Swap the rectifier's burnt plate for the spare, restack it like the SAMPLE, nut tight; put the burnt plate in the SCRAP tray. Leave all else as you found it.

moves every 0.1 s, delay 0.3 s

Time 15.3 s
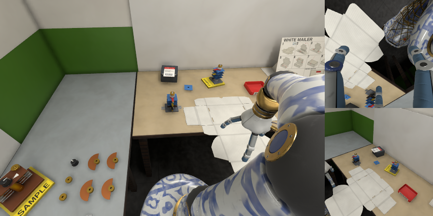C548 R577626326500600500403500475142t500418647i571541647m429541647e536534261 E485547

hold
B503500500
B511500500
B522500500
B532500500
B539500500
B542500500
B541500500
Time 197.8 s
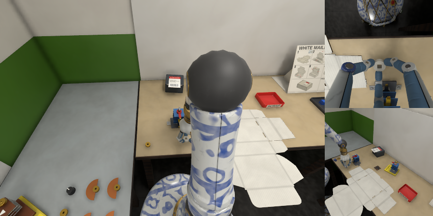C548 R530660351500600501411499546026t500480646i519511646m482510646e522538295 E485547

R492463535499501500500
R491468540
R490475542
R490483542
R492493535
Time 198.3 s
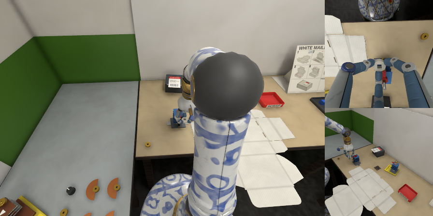C548 R527639367500600500412500547026t500480646i519511646m482510646e522538295 E485547

R495503522
R497507511
hold
R500501501501500500500
hold
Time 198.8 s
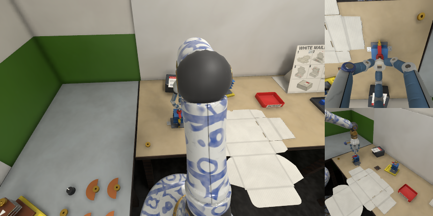C548 R523636381500600499412500547026t500480646i519511646m482510646e518543306 E485547

hold
R500504499
R499508499500499500500
R499510500
R500512500e495503504
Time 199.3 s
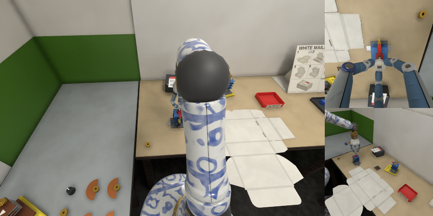C548 R523637381500600500412500547026t500480646i519511646m482510646e518543306 E485547

R501513500i493495497m507497497
R500513500
R500511500
R500509500t500503499i494496498m505498498
R500506500t500501500i498499500m502499500
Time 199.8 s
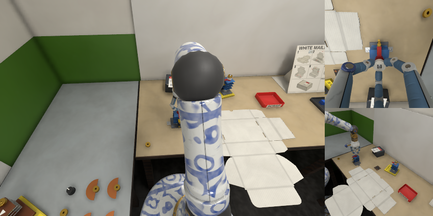C548 R523643381500600500411500546025t500480646i519510646m482510646e516545308 E485547

R500502500t500499500i500501500m499500500
Ri501501500m499501500
Rt500498500m498501500
Rt500498500i502501500m498501500
Rt500494500i505503500m495503500
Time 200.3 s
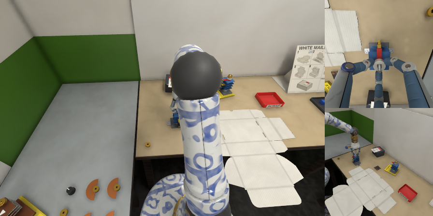C548 R523646381500600500411500546028t500479646i521511647m481511647e516545309 E485547

Rt500493500m495503500
hold
hold
Rm499501500
hold
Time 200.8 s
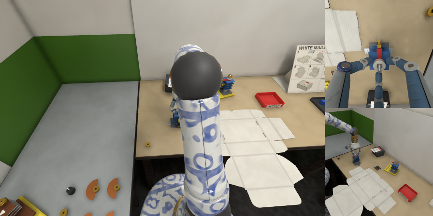C548 R523646381500600500411500546041t500471647i525514647m476514647e516545309 E485547

hold
R500494500t500502500i497499499m502499500
R500486500t500505499i492496498m507496498
R500475500t500501500i497499500m502499500
R498468498500499500500i501501500m499500500
R486473487500495500500
R473485476500491500500
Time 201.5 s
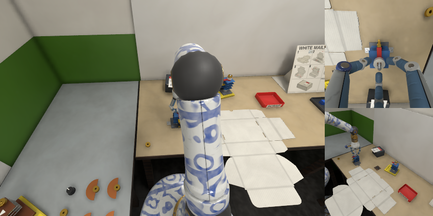C548 R523642381500600500411500546035t500474646i522512646m479513646e517544307 E485547

R464498468500489500500
R461508466499489500500
R461515466499488500500
R462519467500488500500
R463523468500488500500
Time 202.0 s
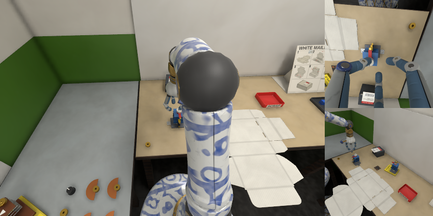C548 R511633371500600501406500534039t500472646i524514646m476513646e518539295 E485547

R465526469499488500500
R468532472499488501500
R471536475500489501500
R477540481500489501500
R484540486500490500500
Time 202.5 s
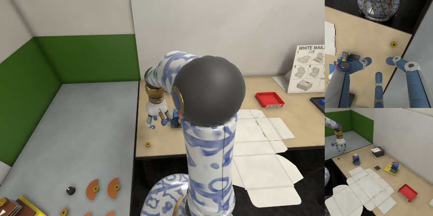C548 R491645354501600500401501513039t500472646i524514646m476513646e514538291 E485547

R492533493500493500500
R497522497500496501500e488507510
R500511499500498501500
hold
hold
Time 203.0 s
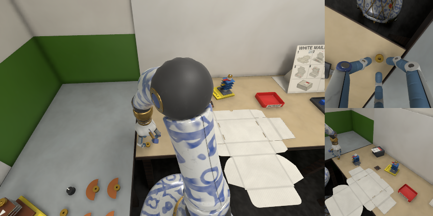C548 R482665346500600500400500496039t500472646i524514646m476513646e506542297 E485547

hold
R500504500
R500509500
R500511501
R500510500
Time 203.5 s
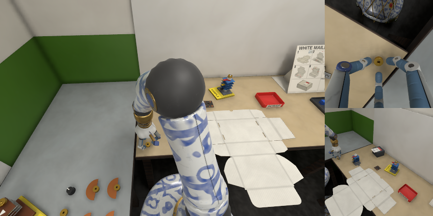C548 R482667346500600500400500495039t500472646i524514646m476513646e505543298 E485547

R500506500
hold
hold
Rt500502500i498499500m502499500
Rt500505500i496498500m504498500
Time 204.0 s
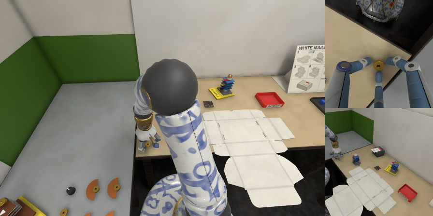C548 R482671347500600500400500495039t500472646i524514646m476513646e504544300 E485547

hold
Rt500505500i496498500m504498500
Rt500505500i496498500m504498500
Rt500505500i496498500m504498500
Rt500505500i496498500m504498500
Rt500499500i501500500m504498500
Rt500499500m501499500
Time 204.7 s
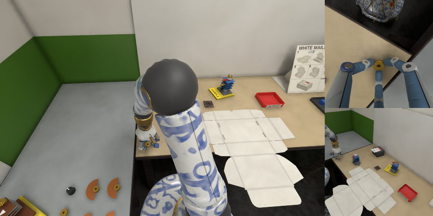C548 R482671347500600500400500495026t500480647i518511646m482510646e504544300 E485547

Rt500504498i496496498m503498498
R501499500t500506498i494496498m504497498
R500494500i495497498m503498498
R500487500500499500500t500504499
R501481501500494500500
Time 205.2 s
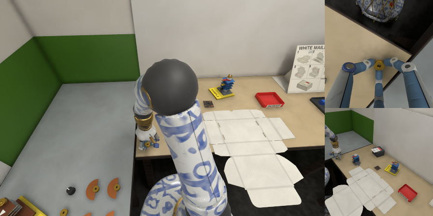C548 R482671347500600500400500495022t500481646i518510646m485509646e504544300 E485547

R503476503500488500500i495497498m504497498
R506472505500485500500
R510471508500483500500
R513472511500482500500i496497498
R515474514500482500500
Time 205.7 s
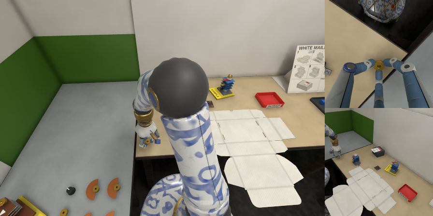C548 R483662347500600501401500484021t500482647i517510646m485509646e509540295 E485547

R517477516500482499500t500505498i495496498m505497498
R519478517500482499500t500506498i494496498
R521480518500483500500t500506497i494496497m506497497
R521482518500483500500
R522484519500482500500
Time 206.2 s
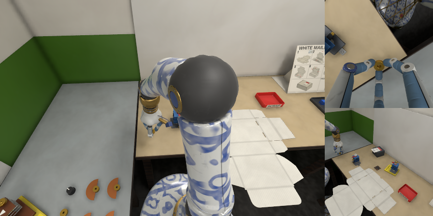C548 R491648354500600500412500453021t500482647i517510646m485509646e516538292 E485547

R522486520500482500500m505496498
R523487521500482500500
R523488521500482499500
R523489521500482499500
R524491521500482500500
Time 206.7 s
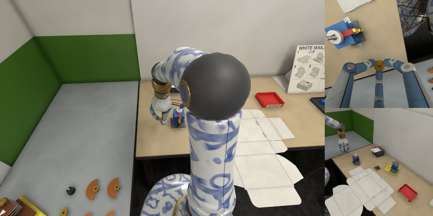C548 R502639364499600500432499427021t500482646i517510646m485509646e520538294 E485547

R524493521501483500500
R524494521501483500500
R523497521500483500500
R521500519500484500500
R514504513501489500500
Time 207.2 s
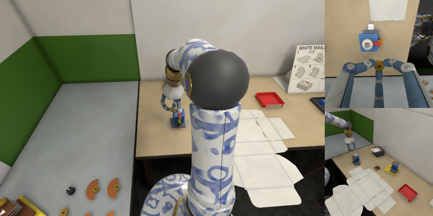C548 R515634375500600500459500409021t500482646i517510646m485509646e523540301 E485547

R507506506501494500500
R503505502500497500500t500504498i496497498m503497498
hold
hold
Rt500504499
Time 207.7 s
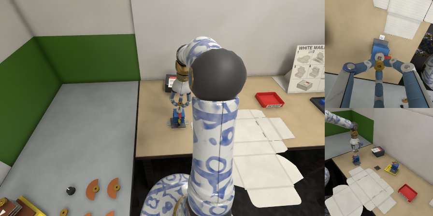C548 R523636382500600500478500402021t500482646i517510646m485509646e524543307 E485547

R499500500
R498502498
R497503497
R498505498
R499507500
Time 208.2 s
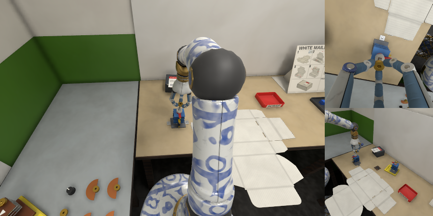C548 R523636382500600500479500402021t500482647i517510646m485509646e524543306 E485547

R500509500
R500510500
R500510500
R500508500
Rm503498499
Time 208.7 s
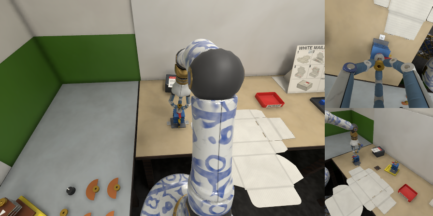C548 R522640381500600500479500402021t500482647i517510646m485509646e524543308 E485547

hold
Rt500505498i495496498m504498499
Ri494495498m505497498
R500502500500501500500t499507497i492494496m507496497
R500502500500504500500t499509496i489493495m508494496
R500501500500510500500
R500501499500527500500m508494496e492500499
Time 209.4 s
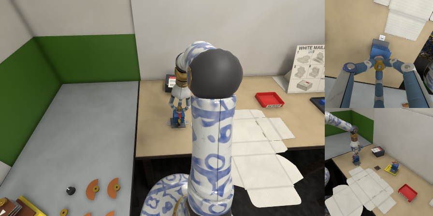C548 R522642381500600500479500402021t500482646i517511646m485509646e524544308 E485547

R500501499500544500500
R500501499499553499500
R500501499499555500500t499509496
R500501499499555500500
R500501499500555500500
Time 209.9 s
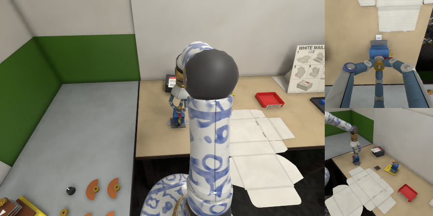C548 R522642381500600501437500422020t500482646i516510646m486509646e521544308 E485547

R499501499499555500500
R499501499499555500500e487503501
R499502499499555500500
R499501499500555500500
R499501499499555500500
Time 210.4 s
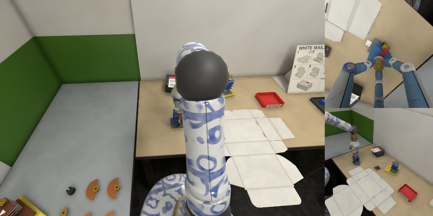C548 R522642381500600500400500510020t500482646i515510646m485508646e516545308 E485547

R499501499499555500500
R499501499499555500500
R498501498500555500500t499510496i492494496e484504500
R498501499500555500500
R498501499499554500500
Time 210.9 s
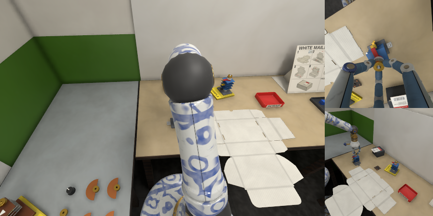C548 R523642381500600500454500589020t500482646i515510646m485508646e511546308 E485547

R499502499499555500500
R498501499500555500500t499509496m510494495
R498501499500555500500e482508501
R498502500499555500500
R498502500499554500500
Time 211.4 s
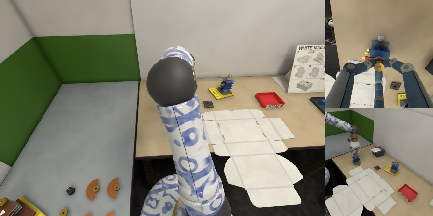C548 R523642381500600500548500587020t500483646i515511646m485509646e503548308 E485547

R499501500500555500500t499508496i492492496m508493496
R499501500500555500500
R499502500500555500500t499508496m509492495e479514503
R499501500499555500500
R499501500499555500500
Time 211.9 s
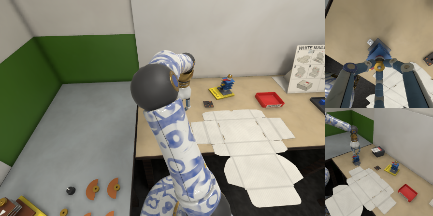C548 R522642381500600500600500507020t500483646i516510646m485510646e494553309 E485547

R499501500499555500500
R499501499500555500500
R500501500500555500500t499509496i490495495e481518505
R500501499499554500500
R500501500499555500500
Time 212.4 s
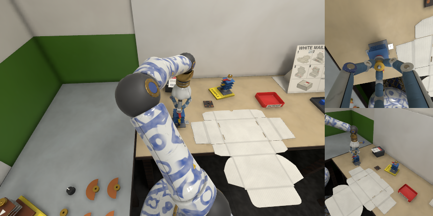C548 R522642381500600500561500421020t500483646i517509646m486509646e485560311 E485547

R500501499499552500500
R500501499499533500500
hold
hold
R500501499500501500500
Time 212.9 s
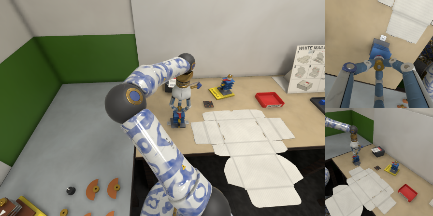C548 R522642381500600501473500404020t500482646i516509646m486508645e478568314 E485547

hold
hold
Rt499508497i493497497m506495497
R499501499499495500500t500503499i498499499m502498499
R499501499499476500500t500499500i501500500m499500500
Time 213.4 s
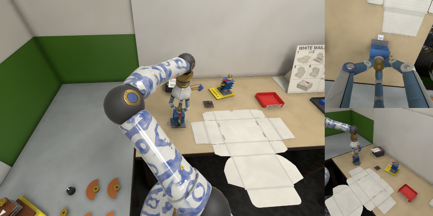C548 R522642381500600501468501405020t500482646i516509646m486508645e478569314 E485547

R500501499500456500500t500499500i501500500m499501500e509489497
R500501500501446500500t500498500i501501500m499502500
R499500500500444500500t500498500i502501500m498502500
R500499500500444500500t500497500i503501500m497502500
R500499500500444501500
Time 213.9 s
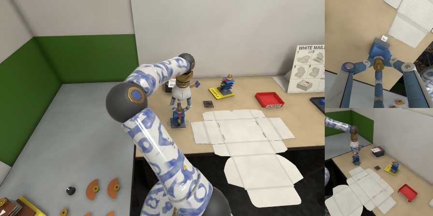C548 R522643381500600500520500402024t500479647i518511646m484509646e481564312 E485547

R500499500501444501500m497501500e517485496
R500499500501444500500m498501500
R500500500501444500500m498501500
R501500500500444500500t500499500m498501501
R501499500500444500500
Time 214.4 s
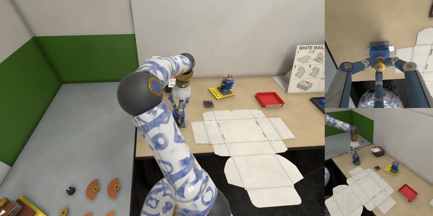C548 R522643381500600500594500466031t500476647i521512646m481511646e490556310 E485547

R500499500500444500500
R500499500500444501500e515492498
R500500500501444501500
R500500500501444500500i501501501
R500499500500444500500
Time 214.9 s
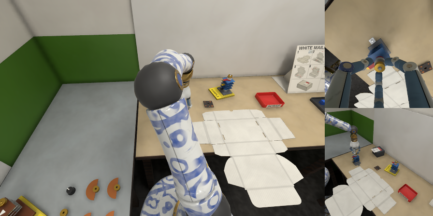C548 R522642381500600500577500563033t500475647i521512646m479512647e500550309 E485547

R500499500500445500500
R500500500500444500500
R501500500500444500500
R501499500500444500500e510497500
R500499500500444500500
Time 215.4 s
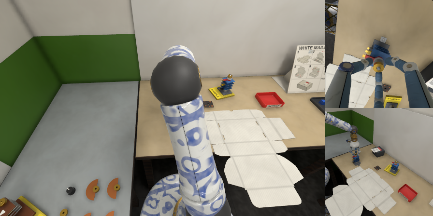C548 R522643381500600500486500599034t500475647i522513647m479512647e509546308 E485547

R500500500500444500500
R500500500500444501500
R500499500500444501500
R500499500500444500500
R500500500501444500500t500503500i497498500m502499500
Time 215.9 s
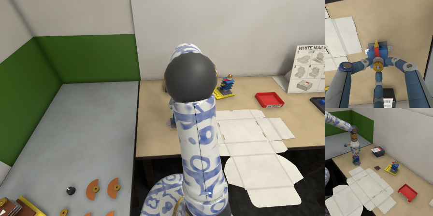C548 R522643381500600500408500540034t500475647i522513647m479512647e515545308 E485547

R500500500501444500500t500506500i495497500m504498500
R501499500500448500500i495497500m504498500e506500500
R500500500500467500500t500506500i495497500m504497500
R500500500500487500500t500500499i495497500m504497500
Rt500499499i499499499m504497500
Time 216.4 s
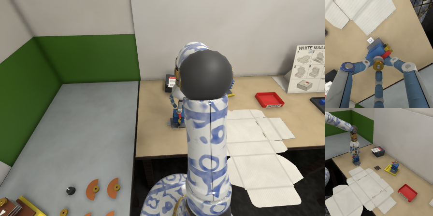C548 R522642381500600500417500444026t500480647i518510647m482511647e520544308 E485547

Rt500503499i498498499m501500500
R500500501500504500500t500507498i494496497m505498497
R500500500500522500500t500510497i489493495m509496495
R499500500500542500500t500508497i490494495m507495496
R499500500500552500500m507494496
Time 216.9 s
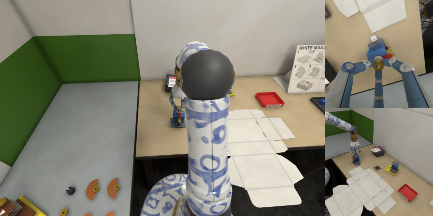C548 R522642381500600500423500436022t500481647i516510647m484509647e520544308 E485547

R500500500500554500500t500509497i489494495
R500500499500554500500t500510496i488494494m509493495
R499500499500554500500i488493494e487502500
R499500499499553500500
R499500500499553500500
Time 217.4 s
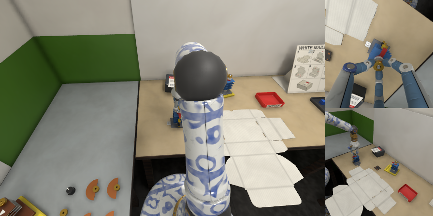C548 R522642381500600501402500518020t500482647i515509647m485509646e517544307 E485547

R500500499500554500500
R499500499500554500500
R499500499500554500500e486504501
R499500499500554500500
R499500499500553500500i490492494m511492494
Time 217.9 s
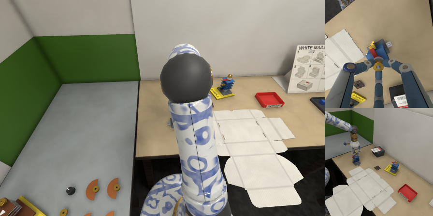C548 R522642381500600500460500592020t500482647i514509647m484509646e511546308 E485547

R499500499499553500500
R499500499499553500500e484507501
R499500499500554500500
R498500499500554500500
R498500499500554500500
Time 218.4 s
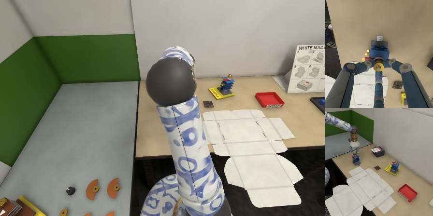C548 R522642381500600500554500584020t500482647i514510647m484509646e503549308 E485547

R498500499500554500500e481510502
R499501499499554500500
R499501499499553500500
R498500499500554500500
R498500499500554500500e480514503
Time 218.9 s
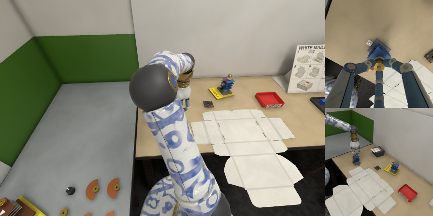C548 R522642381500600500600500501020t500483646i515510647m485510646e494553309 E485547

R498501500499554500500
R499501500499553500500
R499500500500550500500i487492494m508490495
R499500499500532500500
hold
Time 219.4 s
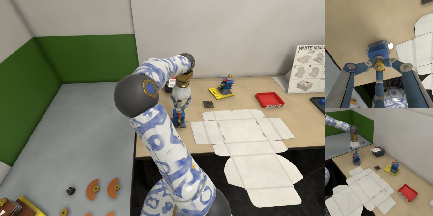C548 R522643381500600500557500418020t500483647i516510647m486510646e485560311 E485547

R499500500499502500500
hold
hold
Rt500507497i490494495m506493496
R500500499500495501500t500502499i497498499m502497499
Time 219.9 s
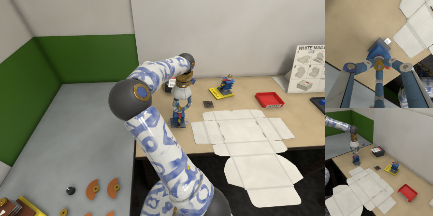C548 R522642381500600500531500405020t500482647i516509647m486509646e482563312 E485547

R500500499500477501500t500499500i501500500m499500500
R499501500500457500500t500499500i501501500m499501500e511490497
R499501500500447500500t500499500i502501500m498501500
R500500500500446500500t500498500m498502500
R501499500501446501500t500495500i504501499m495503500
